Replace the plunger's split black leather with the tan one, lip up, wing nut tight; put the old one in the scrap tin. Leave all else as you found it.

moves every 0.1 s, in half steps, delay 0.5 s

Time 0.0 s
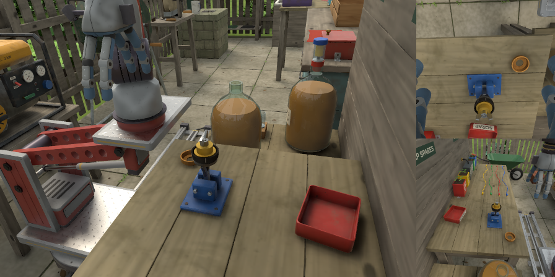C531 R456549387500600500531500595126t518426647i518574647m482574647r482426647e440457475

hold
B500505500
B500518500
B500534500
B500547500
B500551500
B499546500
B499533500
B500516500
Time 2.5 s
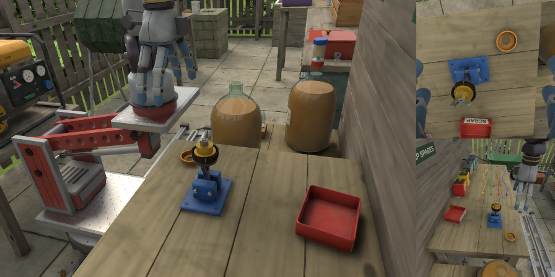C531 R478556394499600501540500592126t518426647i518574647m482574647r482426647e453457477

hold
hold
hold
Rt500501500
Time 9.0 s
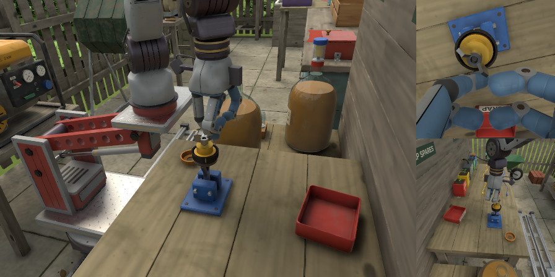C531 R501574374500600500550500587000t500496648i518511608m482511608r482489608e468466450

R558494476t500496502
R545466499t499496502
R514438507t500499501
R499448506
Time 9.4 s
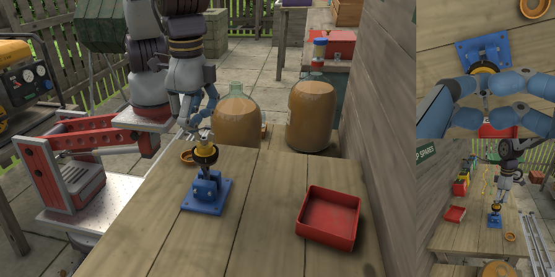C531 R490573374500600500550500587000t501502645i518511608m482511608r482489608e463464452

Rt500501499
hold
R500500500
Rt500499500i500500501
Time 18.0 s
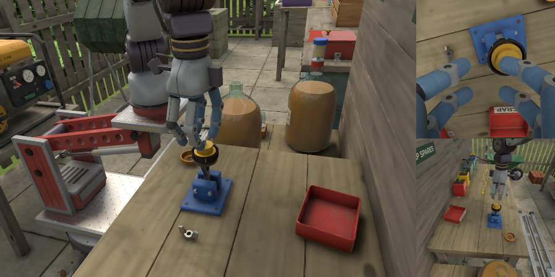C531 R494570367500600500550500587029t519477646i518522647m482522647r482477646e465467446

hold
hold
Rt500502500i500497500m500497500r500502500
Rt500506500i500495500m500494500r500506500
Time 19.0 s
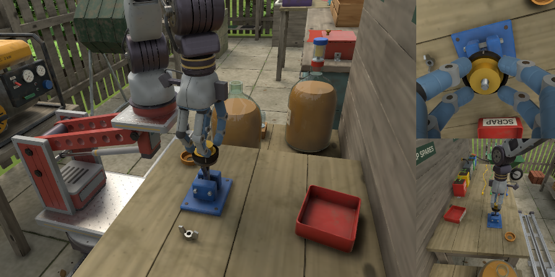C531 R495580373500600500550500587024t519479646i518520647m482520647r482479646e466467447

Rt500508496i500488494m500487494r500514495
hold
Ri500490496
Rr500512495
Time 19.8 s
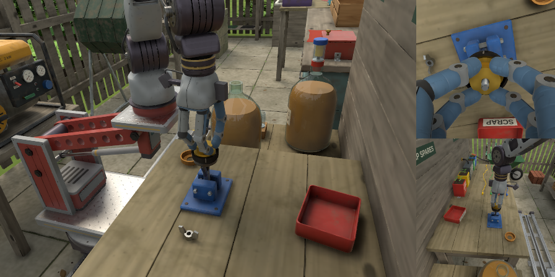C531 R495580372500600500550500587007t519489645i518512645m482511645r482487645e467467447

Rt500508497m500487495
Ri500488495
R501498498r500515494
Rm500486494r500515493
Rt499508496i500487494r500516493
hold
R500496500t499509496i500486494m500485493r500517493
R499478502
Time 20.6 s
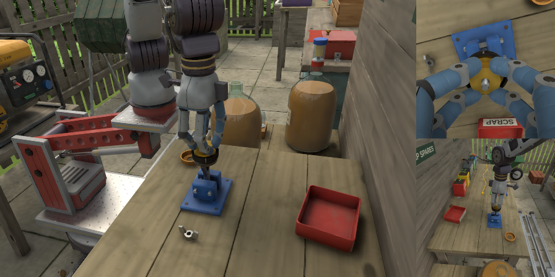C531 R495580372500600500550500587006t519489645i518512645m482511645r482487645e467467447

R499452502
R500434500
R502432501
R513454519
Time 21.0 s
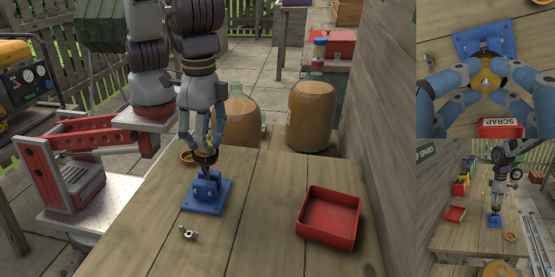C531 R495580372500600500550500587006t519489645i518512645m482511645r482488645e467467447

R526486543
R540528565
R548560577
R549586578
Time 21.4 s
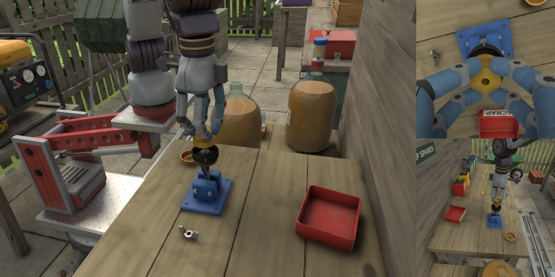C531 R495570372500600500550500587006t519489645i518512645m482511645r482488646e465465451

R546600572
R537610557
R526616543
R515604525
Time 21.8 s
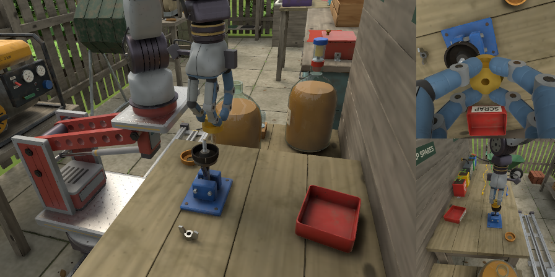C531 R500568380500600500550500587006t519489645i518512645m482511645r482488646e465463457

R507584512
R503550504
R500524500t500507497i500488495m500487494r500515493
Rt500503499i500495498m500494498r500506498
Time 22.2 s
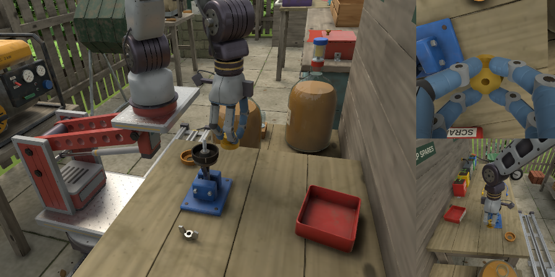C531 R511592395499600500550500587006t519489645i518512645m482511645r482488646e472465456

Rt500499500i500501500m500501500r500500501
Rr500499500
R500498500t500499500m500501500
Ri500500499r500499500
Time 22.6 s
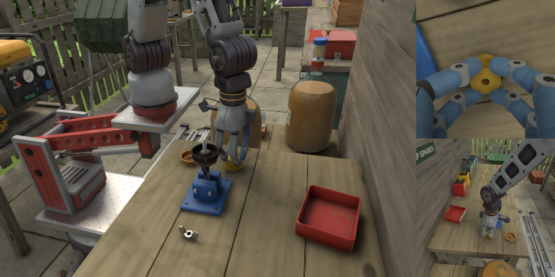C531 R512607398500600500550500587006t519489645i518512645m482511645r482488646e479470447

Rt500498500i500502500m500502500r500498500
Rt499493500i500506500m500507500r500493500
Rt499488500i500511501m500512500r500489500
Rt499491501i500509501m500510500r500492500
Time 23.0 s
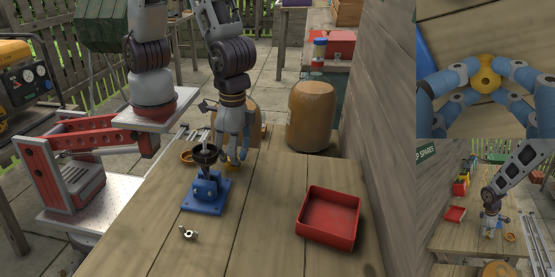C531 R512607398500600500550500587010t519488645i518514646m482513646r482486646e479470447

R500492500t500498501i500502501m500503501r500498501
R500466500t500498501i500502501m500502501r500498501
R499436497t500495500i500505500m500505500r500495500
R493406490t500491500i500509500m500508500r500491500
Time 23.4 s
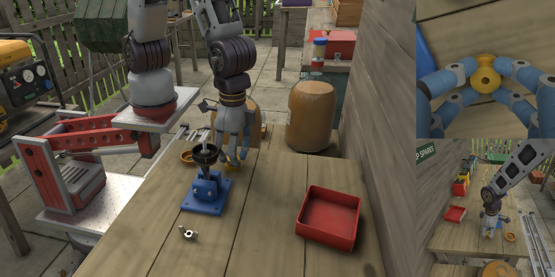C531 R512607398500600500550500587018t519483645i518517645m482517646r482482646e479470447

R484392477t500489500i500511500m500511500r500489500
R472390460
R464402441i500505500
R455420426
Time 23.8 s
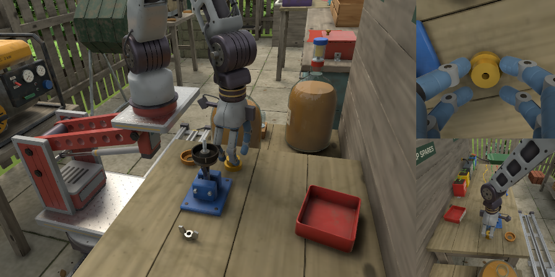C531 R512602398500600500550500587030t518477647i518523647m482524647r482476647e478469449

R449444416
R448476418
R457504431
R475532460
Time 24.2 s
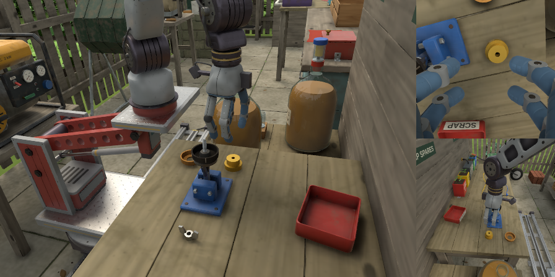C531 R508581392500600500550500587052t518465647i518534647m482534647r482466647e470463458

R490550484
R498556499
R502548501t500502500i500497500m500497500r500503500
R502528501t500506500i500495500m500495500r500505500
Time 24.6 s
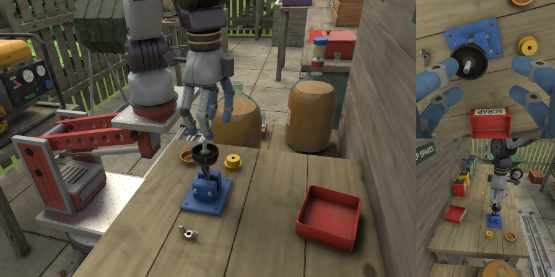C531 R497571376500600501550499586054t518465647i518535647m482535647r482465647e465464454

Rt500509500i500495500m500495500r500505500
Rt500505500i500495500m500495500r500506500
Rt500505500i500495500m500495500r500506500
Rt500501500i500499500m500499500r500502500
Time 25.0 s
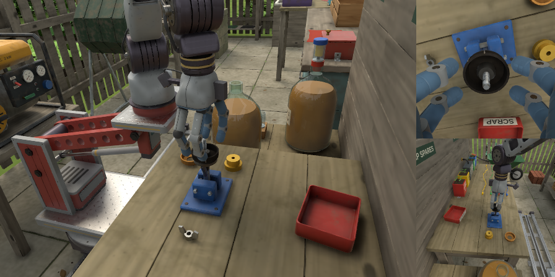C531 R495581372500600500550500587054t518465647i518535647m482535647r482465647e466467447

Rt500505499i500494499m500494499r500506499
Rt500508498i500489497m500489497r500511497
Rt500510497i500486496m500485496r500514496
Ri500488497m500487497r500512497
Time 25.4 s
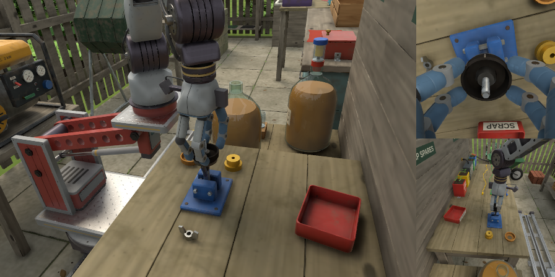C531 R495583372500600500550500587043t518471647i518530647m482531647r482470647e467468446

Rt500506498i500492498m500491498r500508498
Rt500505499
Rm500492498
R500492500t500507499i500491498m500490498r500510498
R500470500t500505499i500493499m500492499r500508498
R500446500
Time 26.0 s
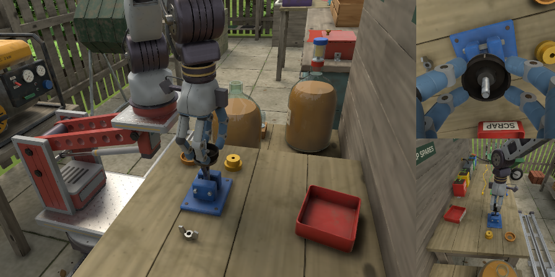C531 R495583372500600500550500587038t518473646i518528646m482528646r482473647e467468446

R503428499m500492498
R513430495i500492498
R540448486
R569476475
R593504466
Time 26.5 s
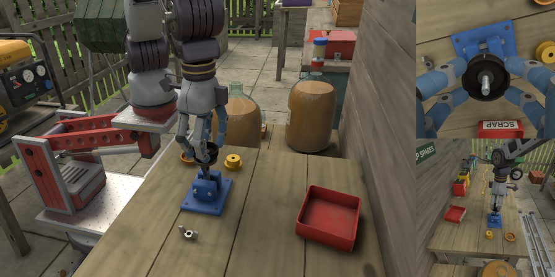C531 R495581372500600500550500587038t519474646i518528646m482528646r482473647e467467447

R605524461
R607540460
R606546461t500506498i500491498m500491498r500509497
R604552462t500507498i500490498m500489498r500511497
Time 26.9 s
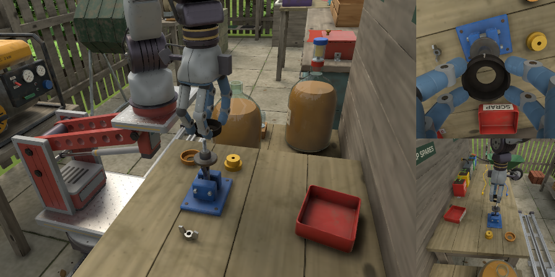C531 R499567371500600500550500586038t519473646i518528646m482528646r482473647e466465451

R599556462t500508498i500489497m500488497r500512497
R594560464i500488497
R585560469
R561552478
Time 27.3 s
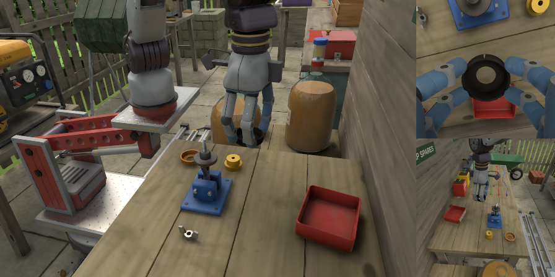C531 R519571363499600500550500587038t519473646i518528646m482528646r482473647e477473440

R537538486
R516520494i500490497m500489497r500511497
Rt499505498i500493498m500492498r500508498
hold
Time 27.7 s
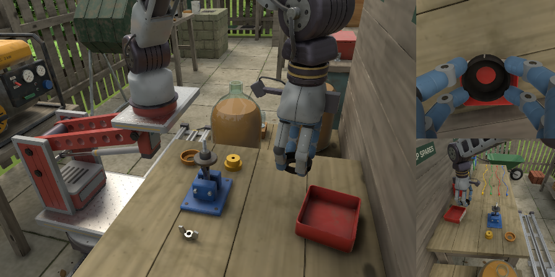C531 R540582355499600501550500587037t519474646i518527646m482528646r482473646e491487429

hold
R517518488t500505499
R533540480t500506499i500491498m500490498r500510498
R533560482t500507498i500489497m500488497r500511497
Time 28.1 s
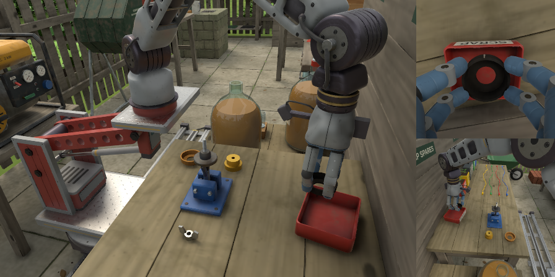C531 R549591352499600500550500587037t519474646i518527646m482528646r482473646e498495424

R518562491t500508498r500512497
R507562494
R501554498
R498534499
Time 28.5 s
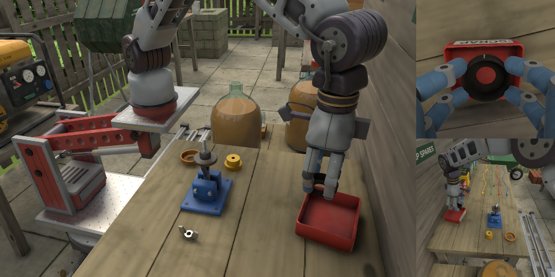C531 R550591351500600500550500587037t518474646i518528646m482528646r482473646e498496423

Rt500506499i500492498m500491498r500509498
R500502500t500502500i500497500m500497500r500503500
R500498500t500499500i500501500m500501500r500499500
hold
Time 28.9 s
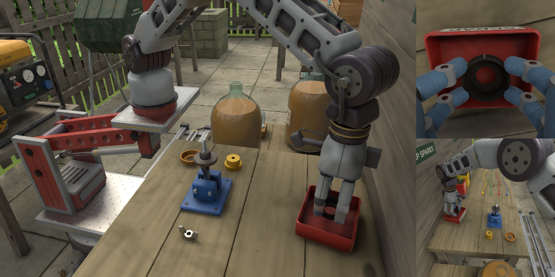C531 R554604348500600500550500587037t519474646i518527646m482528646r482473646e503506419

Rt500499500i500501500m500501500r500499500
hold
Rt500497500i500503500m500502500r500497500
Rm500503500
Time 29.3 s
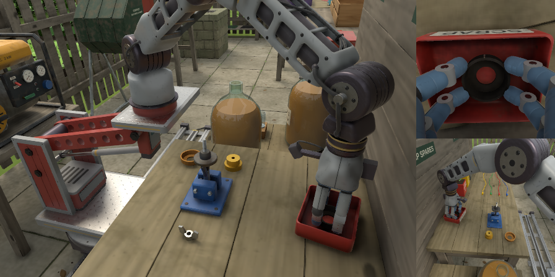C531 R554609348500600500550500587037t519474646i518527646m482528646r482473646e503507418

Rt500497499
Rt500498500m500501500
R500492500
R500466500m500499500
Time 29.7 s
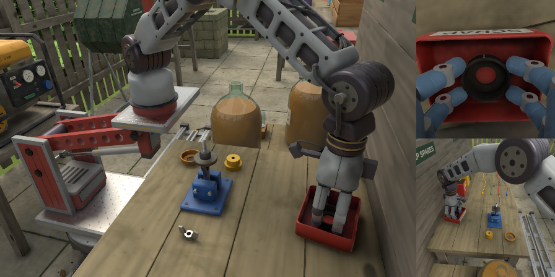C531 R554608348500600500550500587041t519472646i518529646m482530646r482471647e503507418

R496438505t500497500i500503500m500502500r500497500
R482422516m500503500
R461420532t500497500r500497500
R436428552
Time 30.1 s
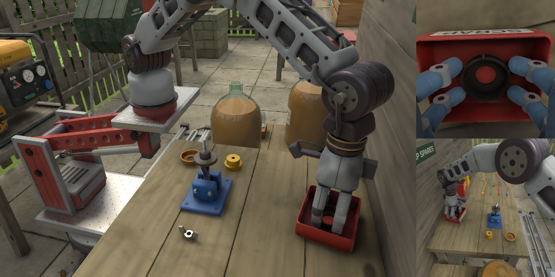C531 R554608348500600500550500587047t519468646i518532646m482533646r482468647e503507418

R418442567
R410456575500500500500
R406464578
R405472579
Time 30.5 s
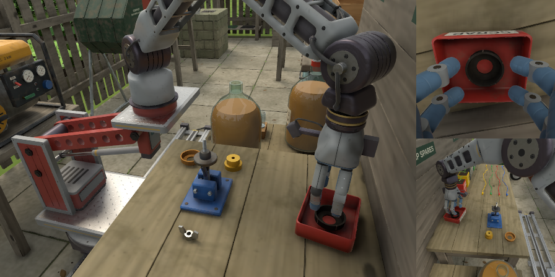C531 R552596350500600500550500587052t519466646i518534646m482534646r482466647e501501421

R403478580
R403486580
R403492580
R403502580
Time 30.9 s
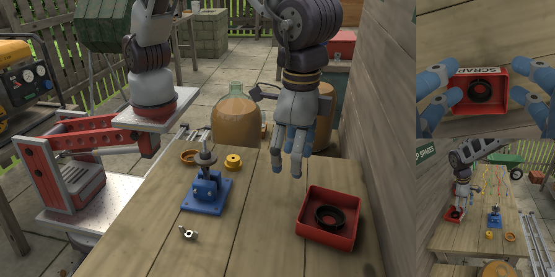C531 R535585364500600499550500587053t519465646i518535646m482535646r482465647e489482433

R403512580
R405526579
R410540575
R422564563
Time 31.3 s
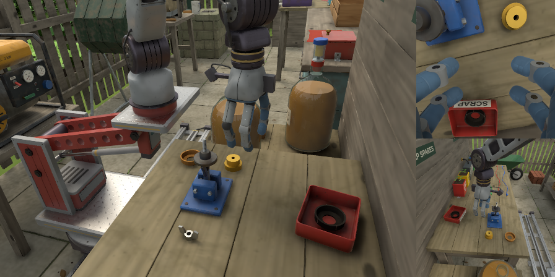C531 R515581381501600499550500587053t519465646i518535646m482535646r482465647e475468449

R440578549
R467574529
R485554513
R496530503
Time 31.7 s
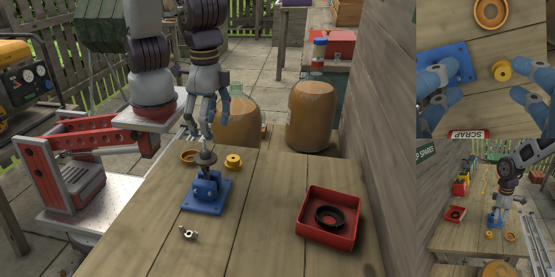C531 R496584398501600499550500587054t519465646i518535646m482535646r482465647e464461462

hold
hold
R499520497
R499538497
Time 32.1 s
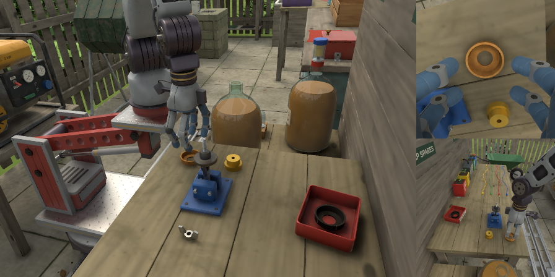C531 R486597407501600500550500586054t519465646i518535646m482535646r482465647e462461462

R499548497
R498540499
R500526500
hold
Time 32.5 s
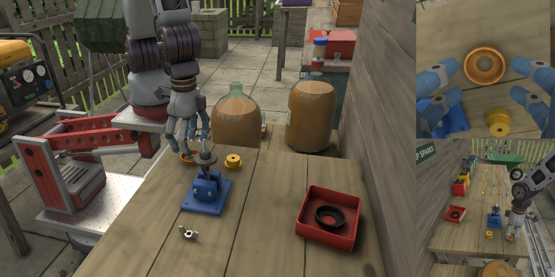C531 R485601407500600500550500587054t519465646i518535646m482535646r482465647e463462459

hold
Rt500501500i500499500m500498500r500502500
Rt500505500i500495500m500495500r500505500
Rt500508500i500492500m500492500
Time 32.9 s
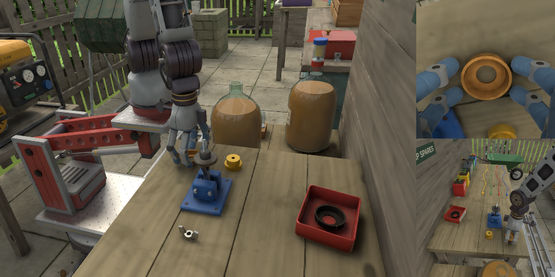C531 R485609407500600500550500587054t519465646i518535646m482535646r482465647e466465452

Rt500505500i500495500m500495500r500505500
Rt500504500i500496500m500495500r500505500
Rt500499500i500501500m500501500r500501500
Rt500503499i500495499m500495499r500505499
Rt500507499i500489498m500489498r500510498
Rt500510498i500486497m500485497r500514497
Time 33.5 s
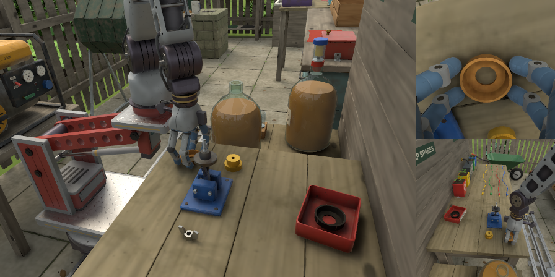C531 R485610407500600500550500587046t519469646i518531646m482532646r482468647e466465451

Rr500513497
Rm500488497
hold
hold
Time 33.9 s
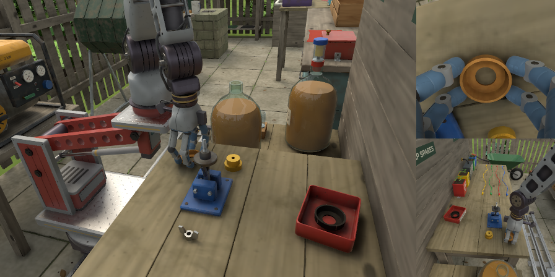C531 R485610407500600500550500587041t519471646i518529646m482529646r482470647e466465451

R501472498
R501442494
R505412480
R512400466
R516392452
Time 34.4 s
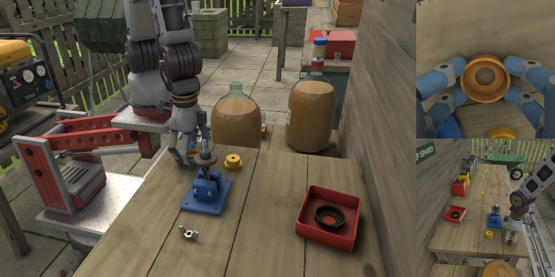C531 R485610407500600500550500587036t519473646i518526646m482526646r482473646e466465451

R518396442
R521402432
R523408427
R527418420
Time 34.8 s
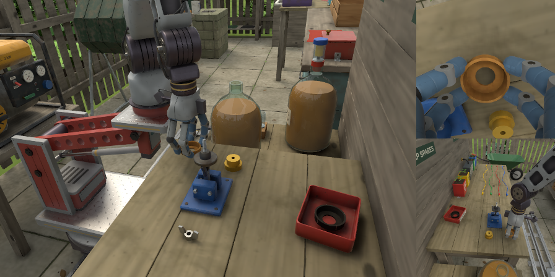C531 R485600405500600500550500587036t519474646i518526646m482526646r482473646e463462459

R526434415
R525470423
R520508439
R512540464
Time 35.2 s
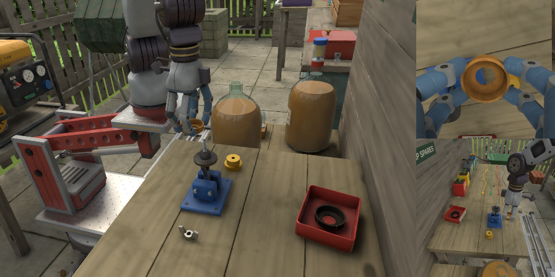C531 R489578394500600500550500587036t519474646i518526646m482526646r482473646e460460465

R506554483
R502556496
R500552500
R500548500
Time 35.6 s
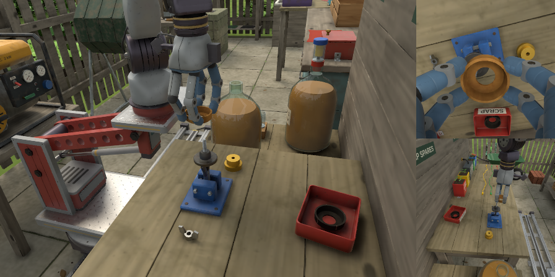C531 R494565377500600500550500587036t519474646i518526646m482526646r482473646e463462457

R500544500
R500532500
R500516500t499505498i500492498m500492498r500508498
R500504500t500502499i500497499m500497499r500503499
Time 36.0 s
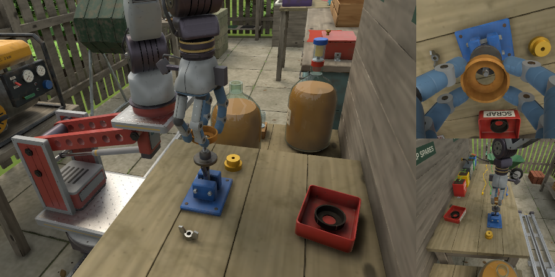C531 R495575372500600500550500587036t519474646i518526646m482526646r482473646e466466449

R500498500t500499500i500499500m500499500r500499500
Ri500501500m500501500
hold
Rt500499500i500501500m500501500r500499500
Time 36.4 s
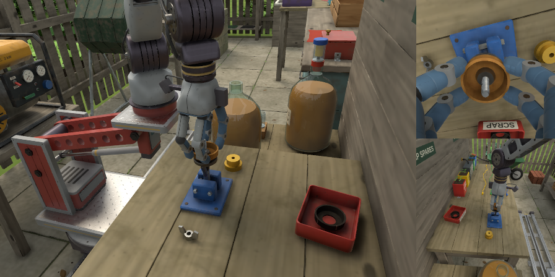C531 R495583372500600500550500587036t519474646i518526646m482526646r482473646e467468446

Rt500497500i500502500m500502500r500498500
Rt500494500i500506500m500506500r500494500
Rt499494500i500507500m500507500r500494500
Rt499497500i500504500m500504500r500496500
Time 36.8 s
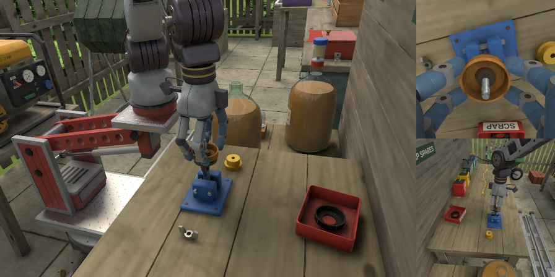C531 R495584372500600500550500587040t519472646i518528646m482528646r482471646e467468446

R500496500r500499500
R500474500
R499446502t500501500i500499500m500499500r500501500
R502434505t500504500i500496500m500495500r500505500
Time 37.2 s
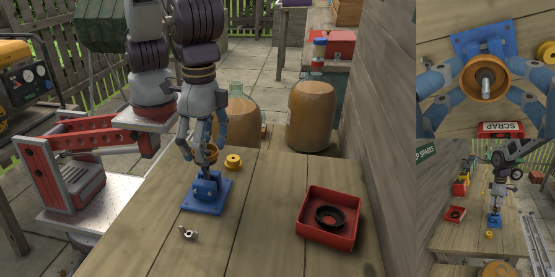C531 R495584372500600500550500587045t519469646i518530646m482531646r482469646e467468446

R507444512t500508500i500492500m500492500r500508500
R525478536t500510500i500489500m500489500r500511500
R541514563t500502500i500496500m500496500r500504500
R551548579t500506499i500491498m500491498r500509498
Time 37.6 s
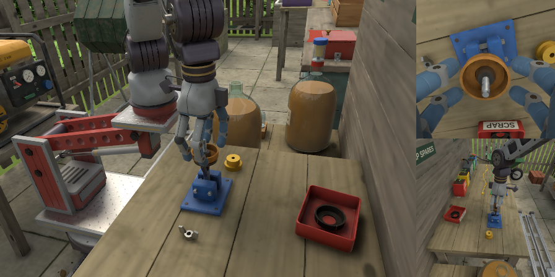C531 R495583372500600500550500587053t518466646i518535646m482535646r482465646e467467446

R552568582t500502500i500499500m500499500r500501500
R549586576t500501500m500499500r500501500
R540594565t500503499i500495499m500495499r500505499
R526586543t500501501i500499501m500499501r500501501
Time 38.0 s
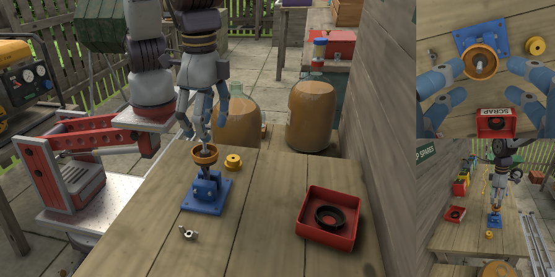C531 R496571374500600500550500586042t518471646i518530646m482530647r482470647e465464453

R514566522t500503499i500497499m500496499r500504499
R504536506t500499501i500502501m500502501r500498501
R501514503
Rt500499501r500498501
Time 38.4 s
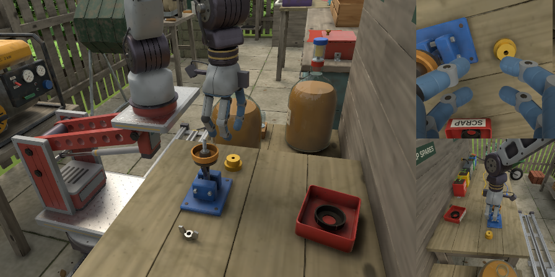C531 R508584392500600500550501587031t518476646i518523646m482523646r482476646e470464457

hold
R500502500
R500516500
R500534500
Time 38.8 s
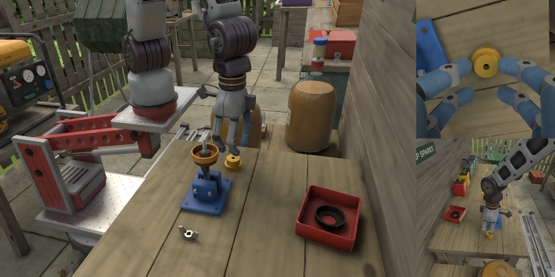C531 R512598398500600500550500587026t518478646i518521646m482521646r482479646e476467452

R500544500
R500542500
R500526500
hold
